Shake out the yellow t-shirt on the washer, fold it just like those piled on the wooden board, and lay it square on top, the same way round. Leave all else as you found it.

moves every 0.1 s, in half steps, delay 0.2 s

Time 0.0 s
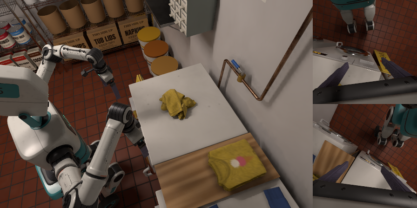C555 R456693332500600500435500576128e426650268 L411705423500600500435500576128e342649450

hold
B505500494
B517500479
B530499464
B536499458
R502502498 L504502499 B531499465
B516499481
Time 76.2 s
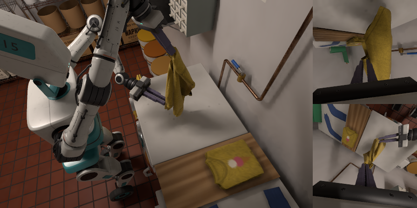C555 R502615389545589499445529579003e442602338 L491688384584517448553500585012e408628471

hold
hold
L498500500500500500513
hold
L500500500
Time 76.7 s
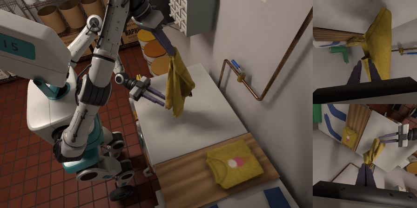C555 R502615389545589499445529579003e442602338 L491688384584517448553500585025e409628471

hold
L500500500500500500513
hold
L500500498
hold
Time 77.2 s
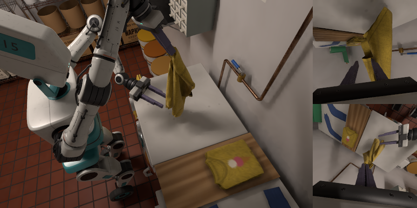C555 R502615389545589499445529579003e442602338 L490688384584517448553500585051e409628471

hold
hold
hold
L497500507500500500504
L497498513500500500508
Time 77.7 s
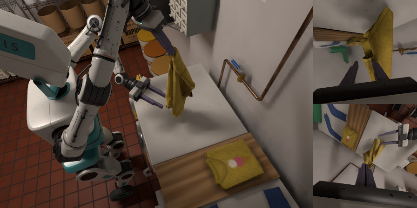C555 R502615389545589499445529579003e442602338 L490688384584517448553500585051e409628471

L497498515
L497498515500500500506
L497498515
L497498513
L498498509
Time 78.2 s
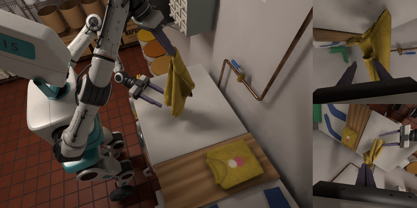C555 R502615389545589499445529579003e442602338 L490687387584517448553500585063e407628473

hold
hold
hold
hold
hold
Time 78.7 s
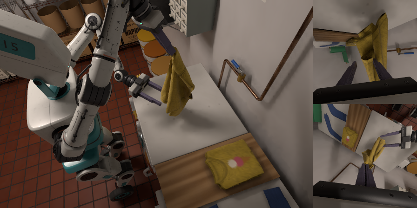C555 R502615389545589499445529579003e442602338 L489687389584517448553500585063e405628475

hold
hold
hold
hold
hold
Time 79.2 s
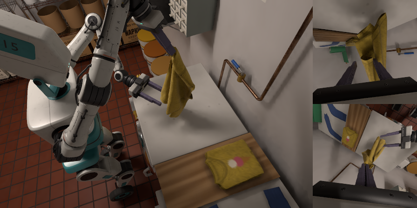C555 R502615389545589499445529579003e442602338 L489687389584517448553500585063e405628475

hold
hold
hold
hold
hold
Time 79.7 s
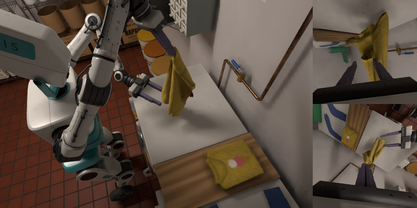C555 R502615389545589499445529579003e442602338 L489687389584517448553500585063e405628475

hold
hold
hold
hold
hold
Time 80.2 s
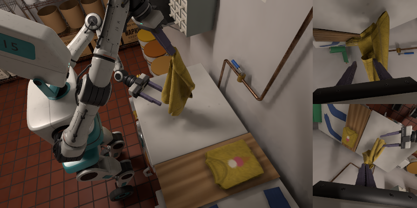C555 R502615389545589499445529579003e442602338 L489687389584517448553500585063e405628475

hold
hold
hold
hold
hold
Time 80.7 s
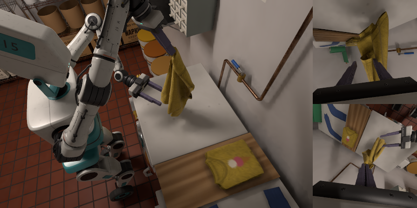C555 R502615389545589499445529579003e442602338 L489687389584517448553500585063e405628475

hold
hold
hold
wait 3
L509502496500500500496
L517504494500500500481
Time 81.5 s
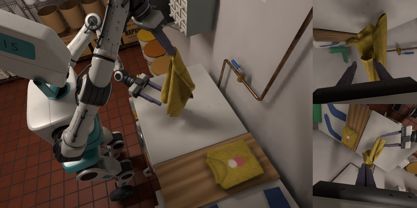C555 R502615389545589499445529579003e442602338 L489687389584517448553500585063e405628475

L514502497
L504500501500500500466e501496494
Re493496504 L501500504
L501500504500500500466
L503500503
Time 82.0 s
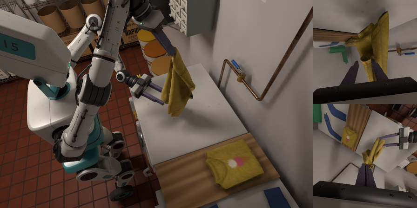C555 R502616389545589499445529579003e442602339 L492687388584517448553500585038e406628474

L503500503500498500492
L503500503500500500492
L500500502500500500495
hold
hold
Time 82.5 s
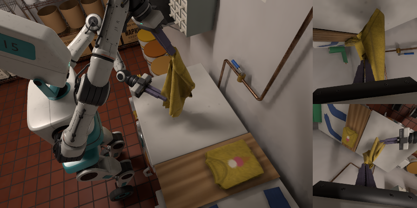C555 R502615389545589499445529579003e441601339 L492687389584517448553500585002e406628474

hold
hold
hold
hold
hold
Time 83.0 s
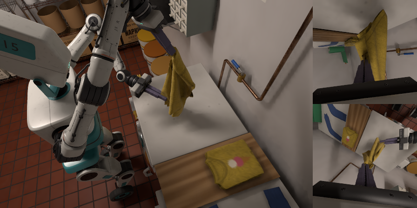C555 R502615389545589499445529579003e441601339 L492687389584517449552500585002e406628474

hold
hold
hold
hold
hold
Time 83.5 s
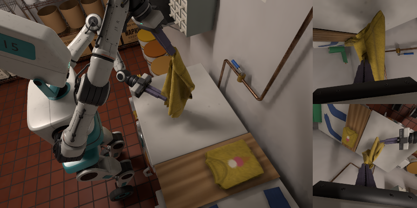C555 R502615389545589499445529579003e441601339 L492687389584517449552500585002e406628474

hold
hold
hold
hold
hold
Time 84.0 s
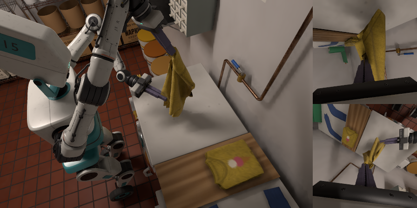C555 R502615389545589499445529579003e441601339 L492687389584517449552500585002e406628474

hold
hold
hold
hold
hold
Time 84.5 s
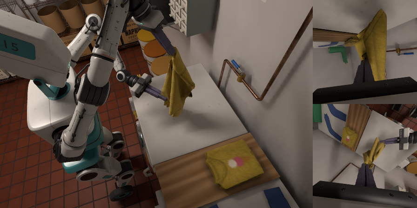C555 R502615389545589499445529579003e441601339 L492687389584517449552500585002e406628474

hold
hold
hold
hold
hold
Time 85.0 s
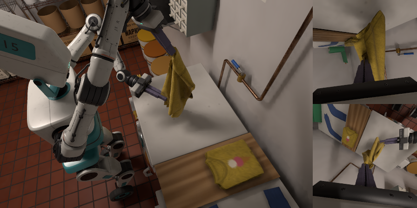C555 R502615389545589499445529579003e441601339 L492687389584517449552500585002e406628474

hold
hold
hold
hold
hold
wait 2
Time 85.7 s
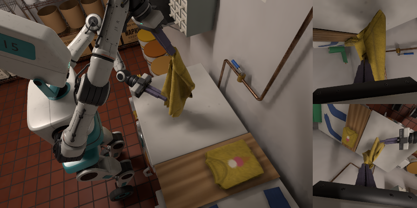C555 R502615389545589499445529579003e441601339 L492687389584517449552500585002e406628474

hold
hold
R497500495496490501500 L490488521508506507500
R493500487490482500500 L480474541513510512500
R490498484490478500500 L476466548516512515500
R491500486490478502500 L475468546518512515500
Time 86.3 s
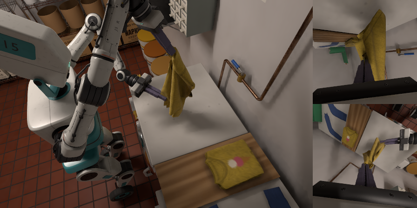C555 R502616389545589499443530576003e441601338 L492687391583520448554499584002e404626475

R493502485488478503500 L475470546518512515500
R493502485488478503500 L476468548518512515500
R491500486488478501500 L476468548518512515500
R493500485490478500500 L475468546518512515500e448508534
R493500485490476502500 L476470548517512513500
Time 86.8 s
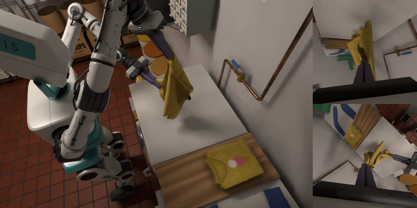C555 R499616384544590499428536559003e443600331 L485678404573539443563494577002e384616484

R493502485490476502500 L479472554518510515500e468538540
R493502485488478501500 L476470550516512515500e479540533
R493500485488478501500 L476468548517512513500e484526520
R491500488490480500500e491492479 L480468537521510510500
R490502490489480498500e487488476 L485466526526506505500
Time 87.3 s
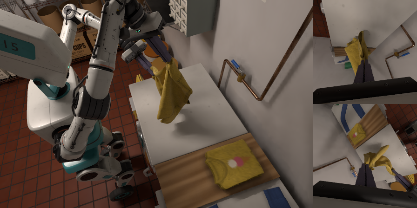C555 R498616380544590499417541539003e444600325 L478669418561556444572492569002e373623493

R492502490489480498500e489494478 L489464517527504500500
R492504490489480498500 L490464519527502500500
R492504492489480498500 L491464523527504500500
R490502492489480498500 L491464523527504500500
R490500492491480498500 L490462521527504500500
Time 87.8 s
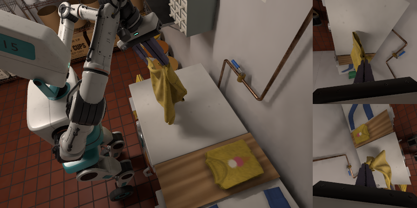C555 R495617377546589499413545518003e442598319 L474660425555570455576481563002e370617490

R490502490491480496500 L491462523527502500500
R492504490489480496500 L493464522527502500500
R492502492489480498500 L493462522527504500500e496468470
R490502492489480498500 L491462523527504500500e496470470
R490502492489482498500 L491462523527504500500e501480477
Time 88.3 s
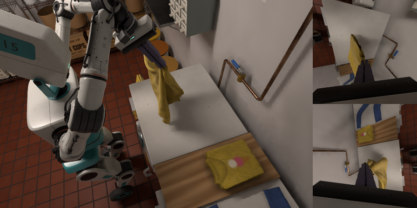C555 R493617375549587499413549496003e442598314 L471649432554580472578467553002e369610484

R492502492489482498500 L491462523527502500500e509486484
R492504492489480498500 L491460524527502500500
R490504492489480496500 L491462524527504500500
R490502492491482496500 L492462520525504501500
R495500495494488499500 L495476513516502499500
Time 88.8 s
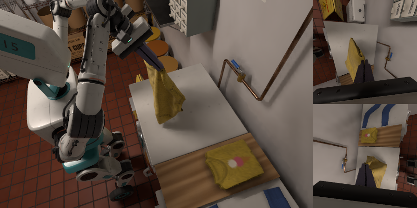C555 R490618373551586500416549475003e443599310 L468639438552585491579456541002e370604478

L499492504506500499500
hold
hold
hold
hold
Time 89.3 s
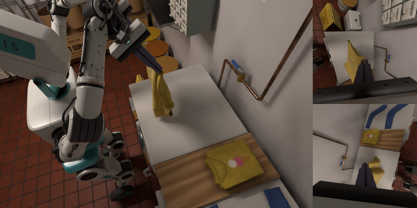C555 R489618371552586500420549466003e443599308 L467633441552585500580451534002e370601475

R498500498
hold
hold
R500500500
hold
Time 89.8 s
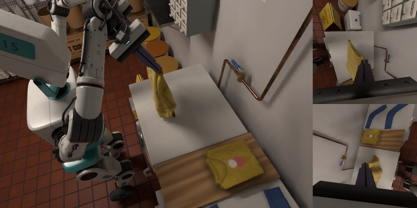C555 R489619371552585500420549466003e443599307 L467634441552585500580451534002e370601475

hold
hold
hold
hold
hold
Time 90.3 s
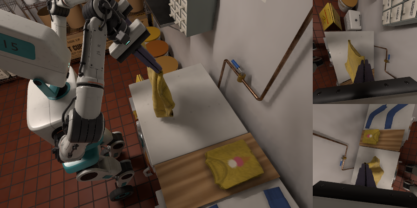C555 R489619371552586500420549466003e443599307 L467634441552585500580451534002e370601475

hold
hold
hold
hold
hold
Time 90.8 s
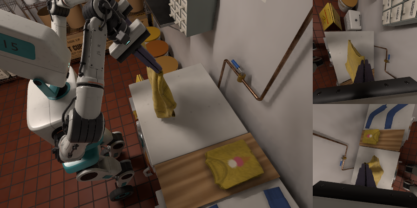C555 R489619371552586500420549466003e443599307 L467634441552585500580451534002e370601475

hold
hold
hold
hold
hold
hold
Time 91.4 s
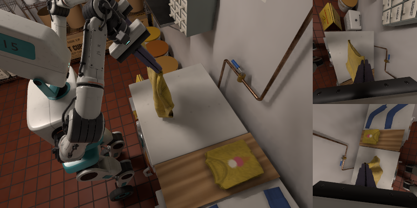C555 R489619371552586500420549466003e443599307 L467634441552585500580451534002e370601475

hold
hold
hold
hold
hold
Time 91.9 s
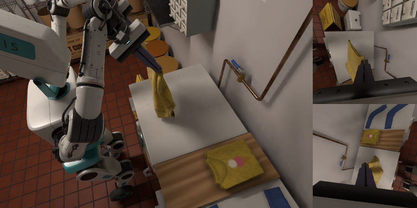C555 R489619371552586500420549466003e443599307 L467634441552585500580451534002e370601475

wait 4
R498488500 L497506505
R496476499e485490505 L492510508
R494470499502498498500 L490512508502500500500
R498468500 L493504508
R515456503500500498500 L512478508e518508500
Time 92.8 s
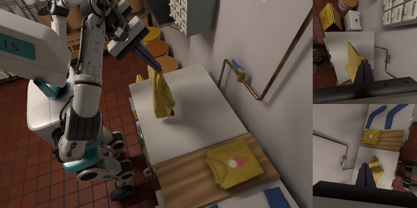C555 R488615371552586501420549466003e441598308 L466635442552585501580451534002e369602476

R531442510 L531450512e535500484
R540436514 L540440514
R537442510 L535442511
R522466505 L519466504
R502494502 L502494500
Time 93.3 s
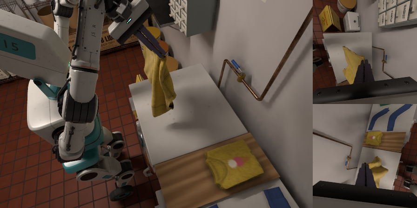C555 R494601373552586501420549465003e438595320 L472625445551586501580451534002e375602473

R478524493 L478524493
R456544485 L456544487
R447554481e507504421 L447552483e449510536
R445556483e501506432 L445556483
R450552486 L450552486e468518532
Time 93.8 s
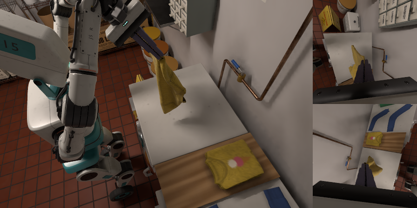C555 R490605372554584501421551466003e438595317 L467629443553585502580450534002e373602474

R472530492 L472530494e487516523
R496504499 L498504500e506508507
R524476507 L526474507e527500492
R544454515 L544454513e538492477
R553446517 L552446515e540486469
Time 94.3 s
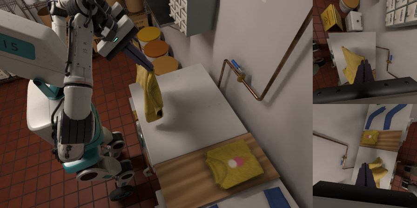C555 R483613369553585501420550466003e439597306 L460636441552585501580451534002e366605481

R555444517 L552446515e541486464
R548448514 L548450514e539490465
R528470508 L529472510e522494479
R506496501 L505496503e500500498
R478524493 L476524493e474506522
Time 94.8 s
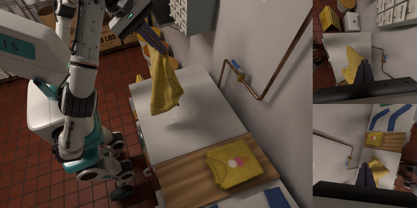C555 R496599374552586501420549466003e437595325 L473623445551586501580451534002e378602472

R456546487 L458546487e461512535
R449556484 L449554484e457514538
R449556484 L449556484e461516535
R463542490 L465540489e475512524
L485518497e490506508
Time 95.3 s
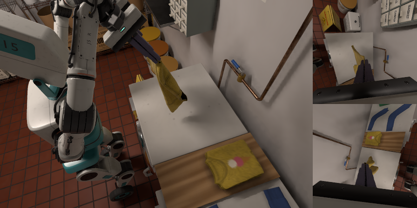C555 R488609371554584501421551466003e438596313 L465632443553585502580450534002e372604477

hold
hold
R500500500
hold
hold
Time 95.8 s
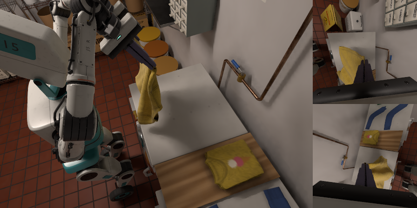C555 R484612370553585501420550466003e439597308 L462636442552585501580451534002e368606480

hold
hold
hold
hold
R500498502
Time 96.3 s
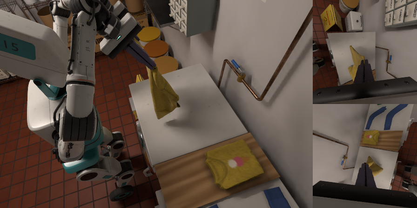C555 R484612370553585501420550466003e439597308 L462636442552585501580451534002e368606480

hold
R500500500
hold
hold
hold
